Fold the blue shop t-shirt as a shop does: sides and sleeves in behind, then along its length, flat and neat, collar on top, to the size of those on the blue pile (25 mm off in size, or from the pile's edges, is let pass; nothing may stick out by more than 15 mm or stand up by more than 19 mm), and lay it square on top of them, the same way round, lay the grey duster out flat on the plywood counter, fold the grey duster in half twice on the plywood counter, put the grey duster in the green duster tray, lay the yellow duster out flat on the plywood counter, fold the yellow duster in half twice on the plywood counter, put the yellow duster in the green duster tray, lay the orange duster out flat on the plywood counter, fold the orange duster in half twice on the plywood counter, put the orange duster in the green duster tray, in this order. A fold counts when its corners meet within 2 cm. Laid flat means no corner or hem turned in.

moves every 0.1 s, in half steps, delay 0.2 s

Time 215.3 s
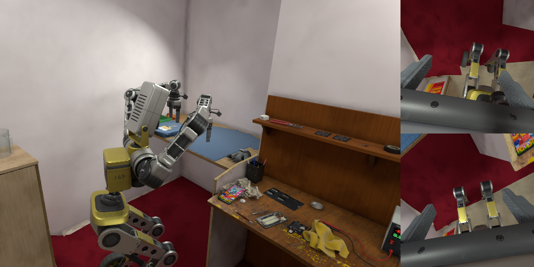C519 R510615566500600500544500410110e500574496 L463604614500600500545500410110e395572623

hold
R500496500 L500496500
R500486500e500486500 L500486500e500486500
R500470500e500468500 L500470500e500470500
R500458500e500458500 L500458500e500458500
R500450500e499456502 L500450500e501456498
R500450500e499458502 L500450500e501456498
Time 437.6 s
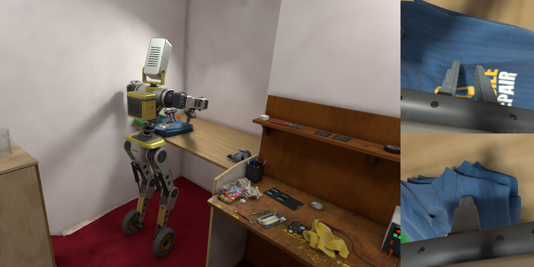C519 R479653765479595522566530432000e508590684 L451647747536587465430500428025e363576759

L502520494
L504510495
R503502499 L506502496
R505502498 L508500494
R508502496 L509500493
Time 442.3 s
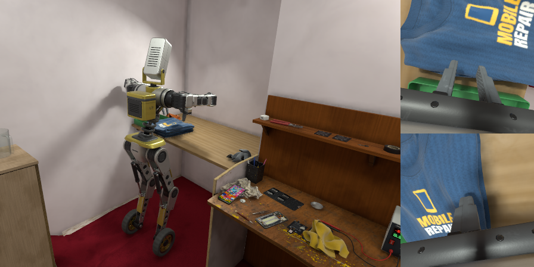C519 R470641738487598512570518431000e521580675 L428638779525593475430500428032e353571756

R487528502 L488506523507500509503
R493532502 L489506519507500509500
R493532502 L489506519508500507500
R494526500 L491506518508500507500
R496518501 L493506514510500508503
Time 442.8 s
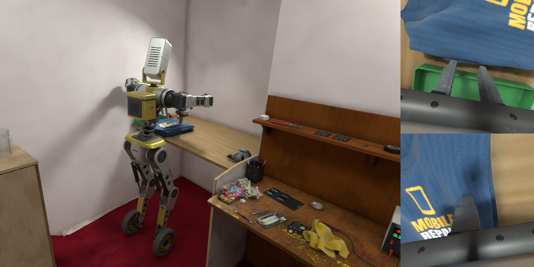C519 R464648738490599509571514431000e516583679 L424639786518597482430499428035e355571757

R503508499 L494506511507500509500
R506502496 L495506509507500509500
R509500493e508492496 L495506507508500507500
R510500491 L499506504508500507500
R510500491 L499506502
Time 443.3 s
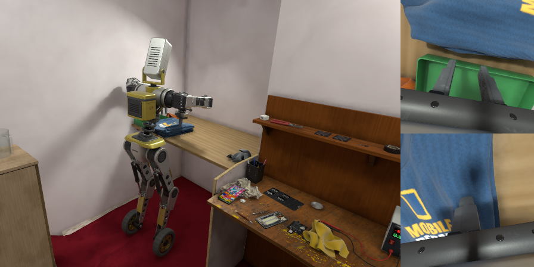C519 R464652738490599510571514431000e516586679 L422641789511599489430500428038e357570757

R509498493 L500506500501500503503
R508488494 L500508500
R508476496 L500508500
R510472497 L500508500
R513474498 L500508500e504498501
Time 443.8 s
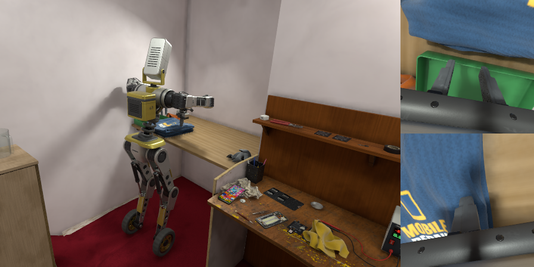C519 R466651736490599510571514431000e519584677 L422643790507599493430500428041e358571758

R523484502 L500506500e502498501
R536496506 L500506500e502500501
R552502510 L500508500
R561504513 L500508500
R565506515 L500508500
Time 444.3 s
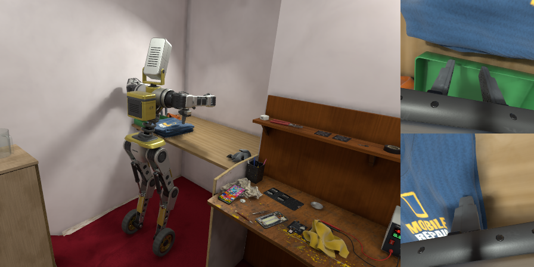C519 R473646736490599510572514432000e523582674 L422645790507599493430500428041e358571758

R563508514 L500508500
R553510512 L500508500
R537510509 L500508500
R523512506 L501508498
R512518502 L501508498
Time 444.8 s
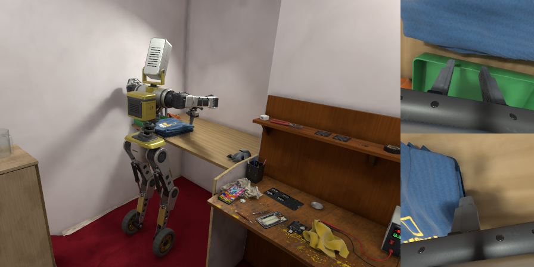C519 R488648739490599510571514431000e525583670 L422647790507599493430500428041e359572758

R506526500 L501508498
R506532502 L500508500
R504536501e495512502 L502508501
R502536501e495510502 L502508501
R500524500 L501506498
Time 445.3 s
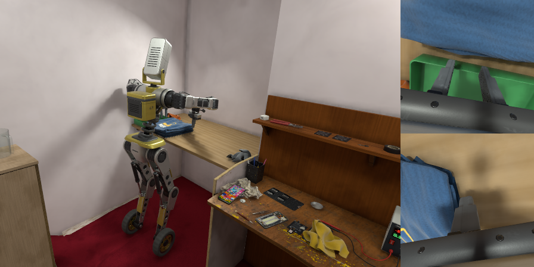C519 R492653740490599510571514431000e525586670 L422649790507599493430500428041e359573758

hold
R500500500
hold
L500502500
R497496503 L500514500
R496494505 L500528500
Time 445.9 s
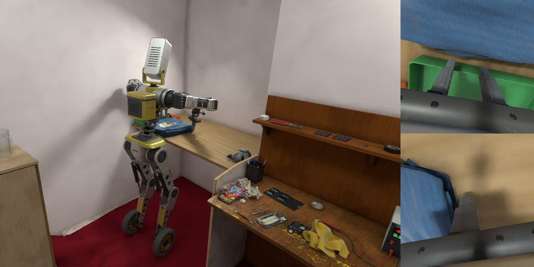C519 R492659740490599510571514431000e525588670 L422651789507599493430500428041e359573758

R494494506 L500532500
R494496506 L500528500
R494496506 L503520499
R494496506 L503512499
R494498506 L503506497
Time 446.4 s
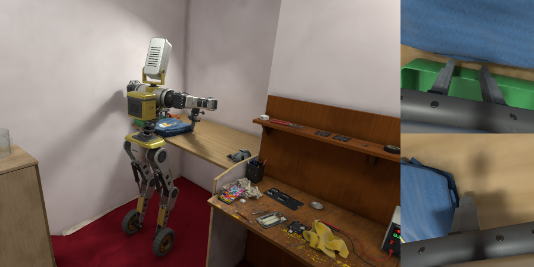C519 R491657742490599510572514431000e524587671 L422657789507599493430500428041e361576758

R494498506 L504500495
R491498507 L507496492
R491500507 L510494491
R491500507 L512494491500500500497
R490500509 L512496491500500500496
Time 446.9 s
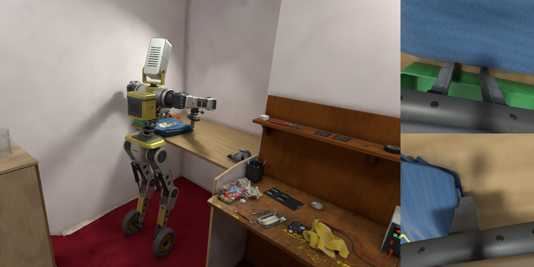C519 R489657743490599510572514432000e522587673 L423658788507599493430500428041e361576759

R490500509 L510498491
R493500508 L510498491500500500503
R494498506 L510498491e506492502
R494498504 L509498493
R496498505 L506498494
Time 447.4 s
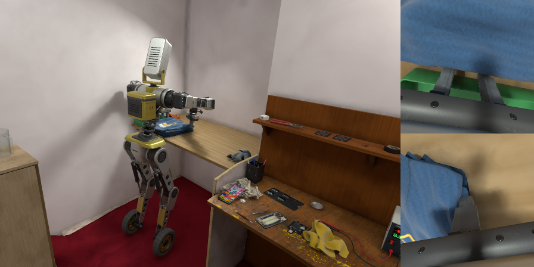C519 R487657746490599510571514431000e520588675 L426657786507599493431500428039e362576759

L504498495
R501498498 L500498500
R506498494 L496496505
R513496488 L490494511
R516494484 L485494514
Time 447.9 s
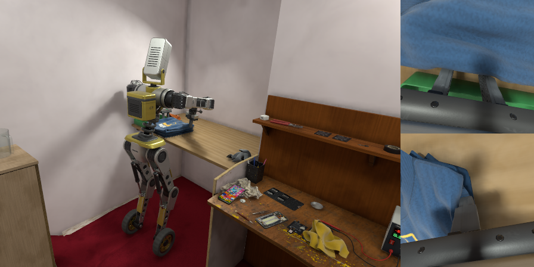C519 R486656746490599510572514432000e519587676 L427657784507599493430500428040e363575759

R519492481 L485492512
R522490480 L488490511
R523488478 L492486512
R521482478 L496480511
R524476475e526478473 L502472513
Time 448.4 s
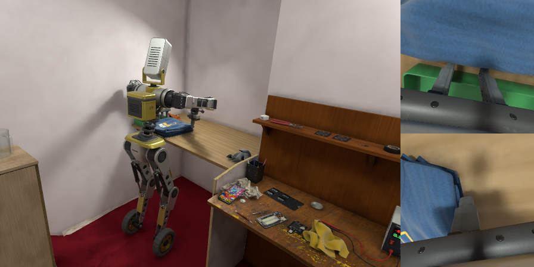C519 R490655742490599510571514431000e524586672 L424655787507599493430500428040e361574759

R525470471 L505466515
R528464468 L509460516
R528464468 L509460516
R518478479 L507474509
Le504488499
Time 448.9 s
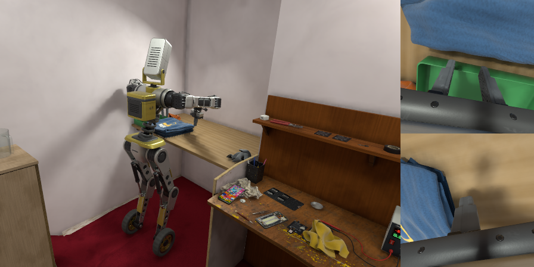C519 R497647735490599510571514432000e531581664 L425647791507599493431500428040e362572759

L500500500
R500500500
R501496496500502500510
R517488476499512497507
R534480457499522496509
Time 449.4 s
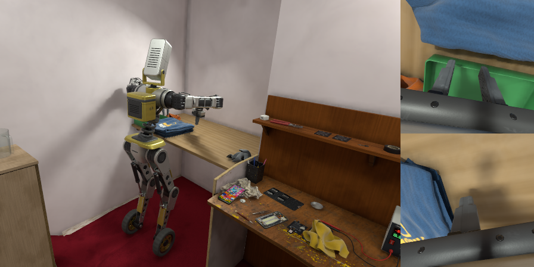C519 R499644732490599510571514431000e533581661 L426643792507599493430500428040e363570759

R542476447500526494500 L500500500
R541474444500526494504
R539476444498526495500
R540480442498526495504
R542482443498526493500e517484440
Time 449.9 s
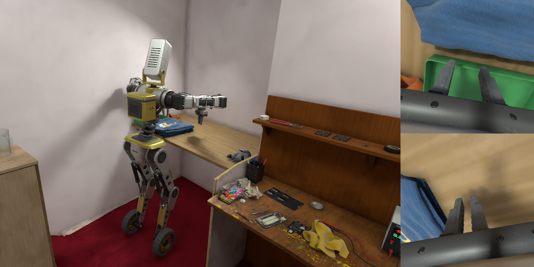C519 R507639721496599511558511419012e539577649 L426643792507599493430500428040e363570759

R542486443500526494504e515482440
R540492442499524496500
R540494440498526495504
R540496440496528492500
R538500439496528492503
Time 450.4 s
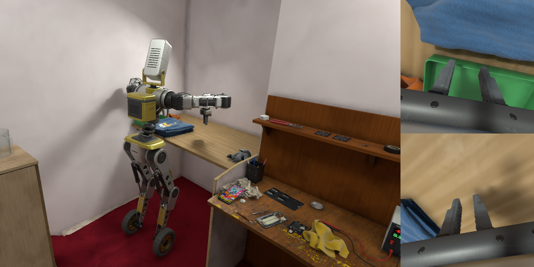C519 R518635705504599511538508408020e543574633 L426643792507599493430500428040e363570759

R539502437496530492500
R539502437494530492504
R540502436495530490500
R538502435497530490504
R538502435496530492500
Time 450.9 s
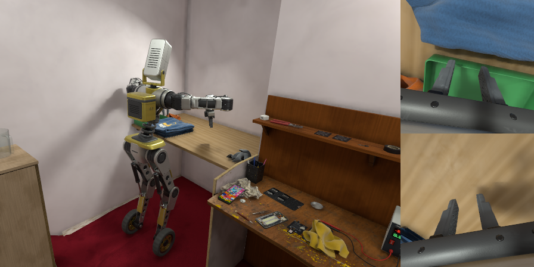C519 R529635688513599505511504401031e544574617 L426643792507599493430500428040e363570759

R538502435494530492503e490498450
R536504434494530492500e489498447
R537506432497530490504e485504446
R537508432497530490500e481506445
R537508432496530492504
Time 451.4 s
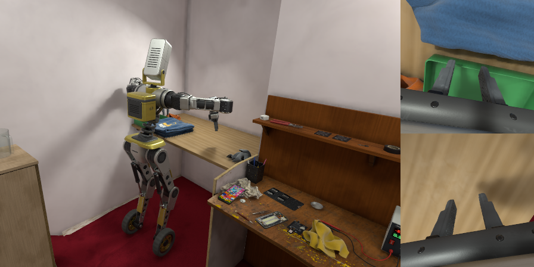C519 R539635670521598496483500401038e542574602 L426643792507599493430500428040e363570759

R535508430494530492500
R535512430494530492504
R535514430497530490500
R534512434497528490500
R521508459498518495500
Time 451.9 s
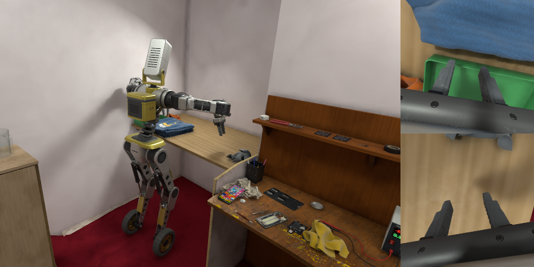C519 R548638651527595486456499410050e536576587 L426643792507599493430500428040e363570759

R507502486
hold
hold
R492508476498484493496
R486518450498470487492
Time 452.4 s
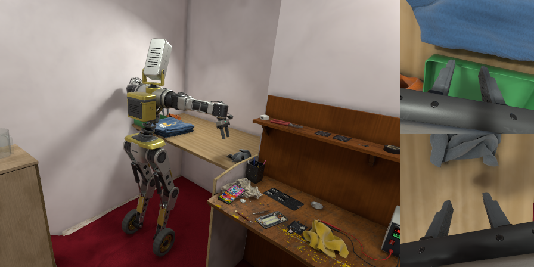C519 R553639642528594481444500417050e532576581 L426643792507599493430500428040e363570759

R483520441499464485500e438502425
R485520446499464485497e431500431
R490520452498464487500
R490518456498464487496
R491520459499464485500
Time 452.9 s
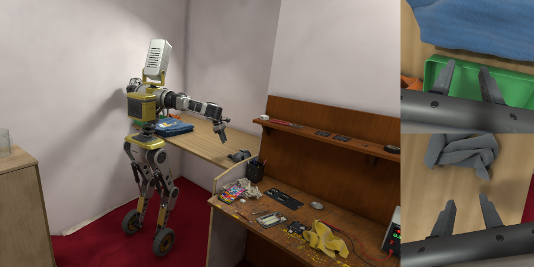C519 R550644630542590488466504406039e520577567 L426643792507599493430500428040e363570759

R494520464499464485496
R498520470499466485500
R499518472499466485496e442484473
R500518475497464484500e447486477
R504520478497464484497
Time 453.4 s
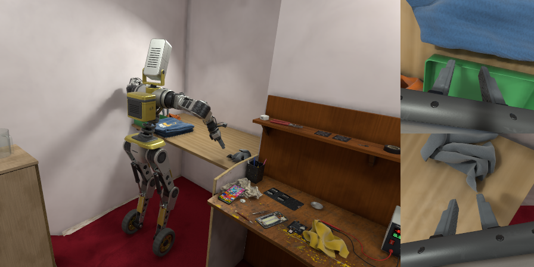C519 R548649620555583504500505400031e503571555 L426643792507599493430500428040e363570759

R505520485498464487500
R506520489498468487500
R507520492499480491500
R510520497
R515520501
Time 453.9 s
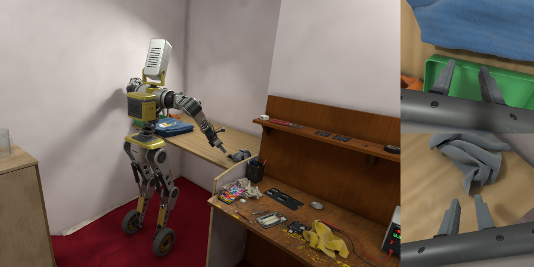C519 R549654615562575522533500406024e492568551 L426643792507599493430500428040e363570759

R517518506
R518518510
R519518513
R512512508
hold
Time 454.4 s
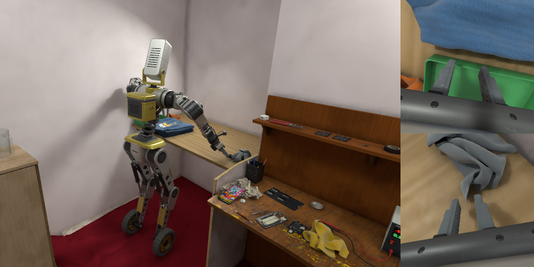C519 R552659615563574524536500407024e495573552 L426643792507599493430500428040e363570759

R500500500
hold
R502502501
R508510503
R515518505
R515518505
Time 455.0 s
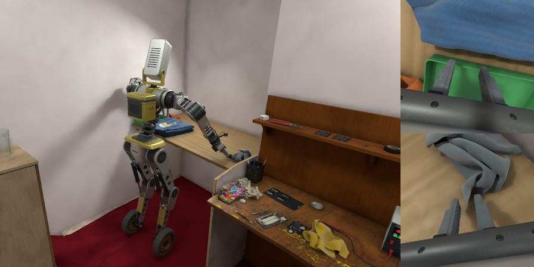C519 R554661617563574524536500407024e498574553 L426643792507599493430500428040e363570759

R511512506
hold
hold
R501500498
R501500498500500500488
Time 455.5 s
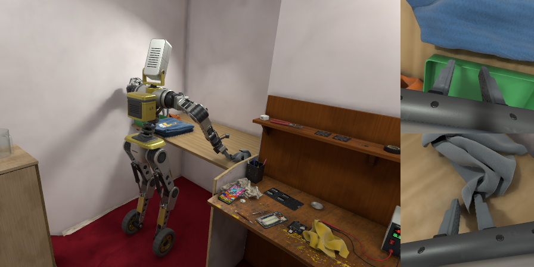C519 R557665618563574524536500407024e502577554 L426643792507599493430500428040e363570759

hold
R500500500
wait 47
R500500500500500500494
R500500500500500500494
R500500500500500500495
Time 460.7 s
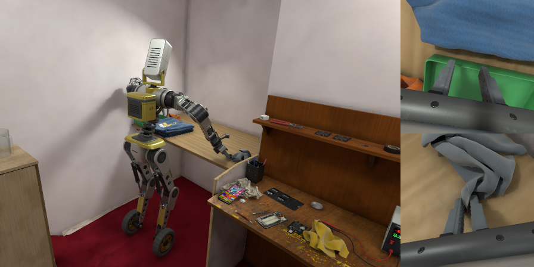C519 R557665618563574524536500407012e502577554 L426643792507599493430500428040e363570759

hold
hold
hold
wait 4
R507488511494496511500 L511490500497498497500
R510474525488490523500 L522480497494498494500
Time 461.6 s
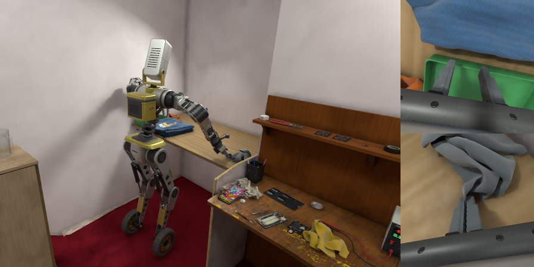C519 R557665618563574524536500407002e502577554 L426643792507599493430500428040e363570759

R506470536486488529500 L529476497494498494500
R504468537486488529500 L529474497494496492500
R503466539486490529500 L527474497494496492500
R502464541488490528500 L525476494494498494500
R502464543488488528500 L525478494494498494500
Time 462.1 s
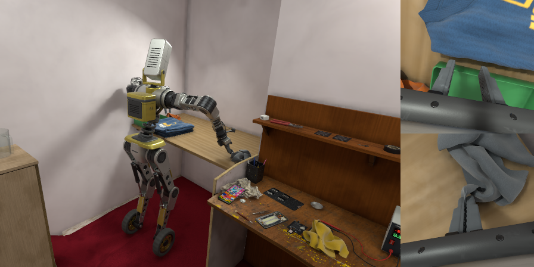C519 R559657625543588519544498410002e512566561 L432637792513598488432500426040e365569759

R500460542486486527500 L526480492494496494500
R496458547489478519500 L524480492494496494500
R495456551492470510500 L523482489494498494500
R494452553494466506500 L521484488494498492500
R493448557494466504500 L520486486494496492500
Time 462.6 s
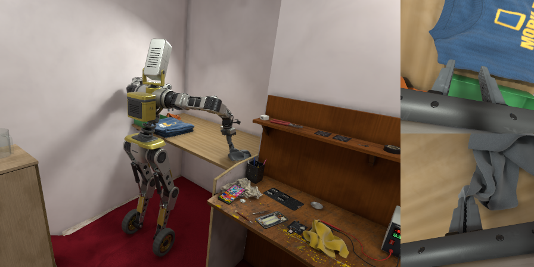C519 R559647637520597514558499418002e520566568 L439632790519597483434500424040e368569760

R489448560494466504500 L518488485493496491500
R486446563494466504500 L519490483493496491500e496496499
R484444564494466504500 L519490483493496489500
R484444564494466504500 L519488483493496489503
R482444564492466504500 L517490483491498488500
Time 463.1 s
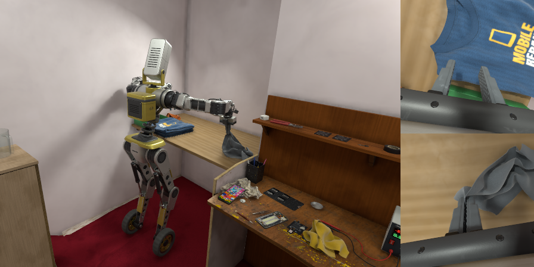C519 R556632653511598513581498441002e528572576 L444628785528594478437500422040e368569760

R480444563492466504500 L519490481491498488500
R477446560494464504500 L519490481493496489500
R474446556494464504500 L519490481493496489500
R473448552497466503500e522500563 L519490481491496488500
R471448551501468503500e517490555 L519492481491496488500
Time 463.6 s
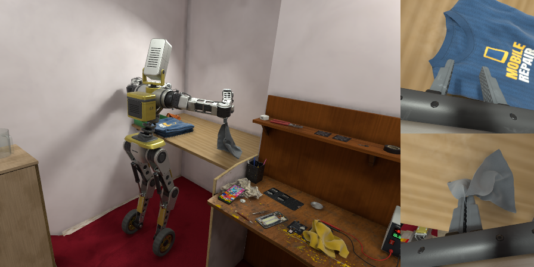C519 R551617670503599510596499471002e539578593 L449625780538588473439501420043e366570759

R472448549504468501500e513490553 L519490481493498489500
R472448549504468501500e511494559 L519490481493498489503
R471450551504468501500e509492558 L519492481491496488500
R469450551504468501500e505480557 L520494480491496488500e494504498
R467448550504468501500e503466552 L520492480493496489500e496502499
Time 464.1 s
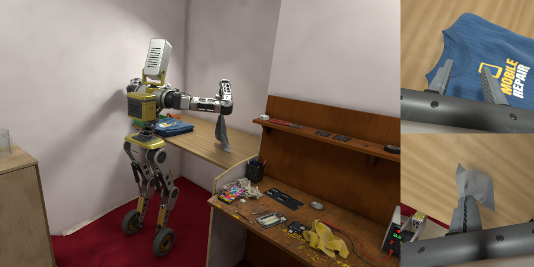C519 R544603684499599511600501501002e543577610 L454623775548582468442501419046e365571759

R468450548504466501500e499460551 L520492480493496489500
R468450548504466501500e495450543 L520494480493496489500
R467450550506468502500e492446542 L520494480493498489500
R466448549506468502500e488448545 L520494480491498488500
R464450547504468501500e485456548 L520496480491496488503
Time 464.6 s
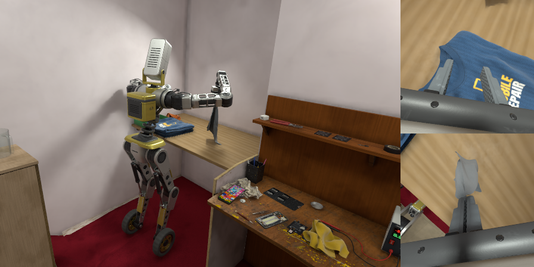C519 R535589698493599513595502532002e544567625 L460621769557574464445501416046e363573759

R462450546504468499500e481454546 L521496478493496489500
R462450546504468499500e479456548 L521496478493496489500
R462450546504466501500e476460551 L521496478493496489500
R461452545504466501500e471458547 L521500478493498489500
R459452545504468501500e468460548 L521500478491498488500
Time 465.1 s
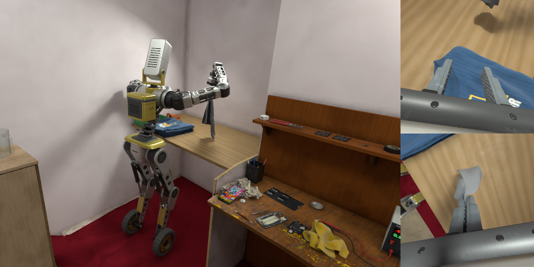C519 R525575710488598514581501559002e540554637 L465620763565565461448501414049e362575759

R459454538504470501500e468464544 L521498478493496489500
R475472523504482501500e479474524 L512498485496498494500
R493490508502494501500e493492508 L504500495
hold
hold
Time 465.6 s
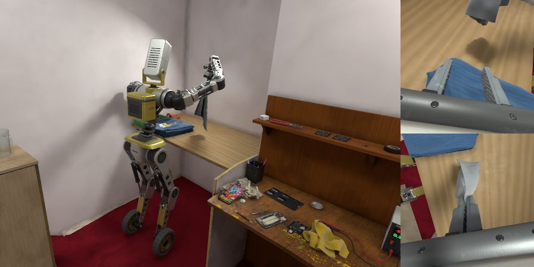C519 R516564720484598513564500577002e532545649 L469619759571557459450500413049e362578759

hold
hold
B499500498
R500500500 B499500487
B500500469
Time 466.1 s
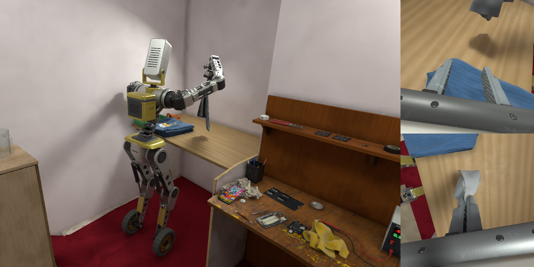C519 R517564720484598513564500577002e532545649 L470620759571557459450500414049e363578759

L503500497 B501500452
R503500497 B500500443
R501500496 B500500442
B500500449
B500500463
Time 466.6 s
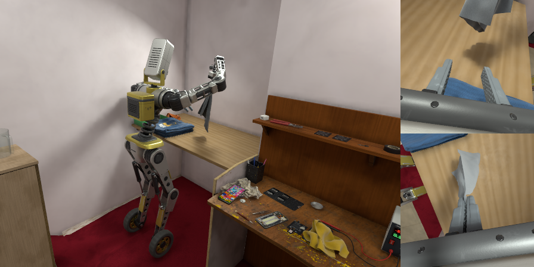C519 R527565704486598516575500566002e532545634 L487620749564558448437500422049e378578765

B500500482
R499500504
L497498503
hold
hold
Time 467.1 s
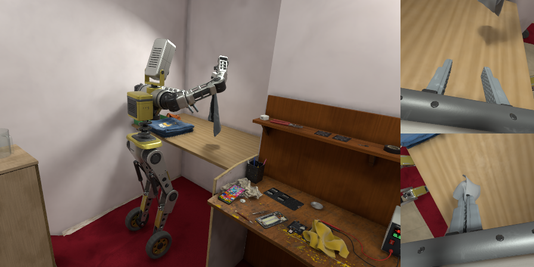C519 R532564694488598517581500559002e530545621 L496620742559558443430500428049e392578769

hold
hold
hold
hold
hold
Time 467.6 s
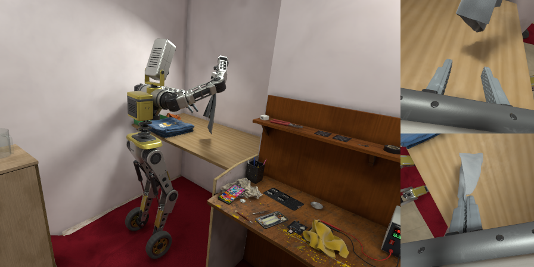C519 R532565694488598517581500559002e530545622 L496619743559558443430500428049e392578769

hold
hold
hold
hold
hold
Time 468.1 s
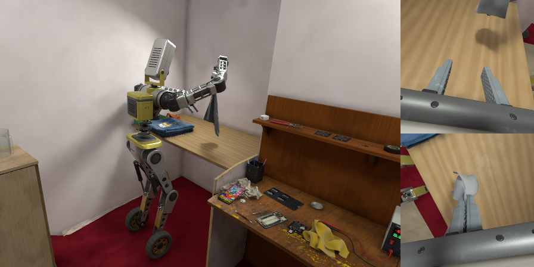C519 R532565694488598517581500559002e530545621 L496619743559558443430500428049e392578769

hold
hold
hold
hold
hold
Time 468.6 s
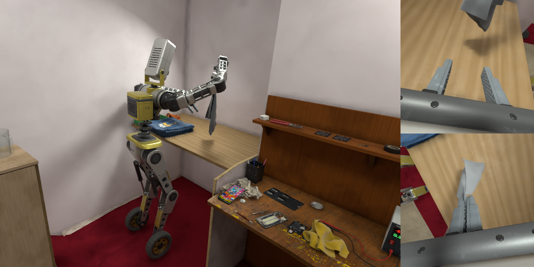C519 R532565694488598517581500559002e530545621 L496619743559558443430500428049e392578769

hold
hold
hold
hold
hold
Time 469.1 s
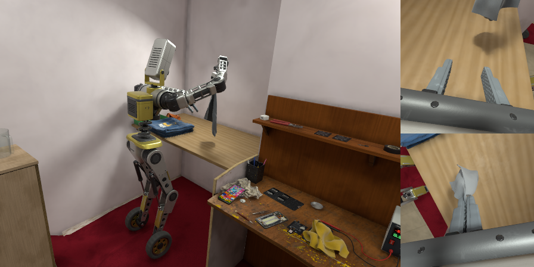C519 R532565694488598517581500559002e530545621 L496619743559558443430500428049e392578769

hold
hold
hold
hold
hold
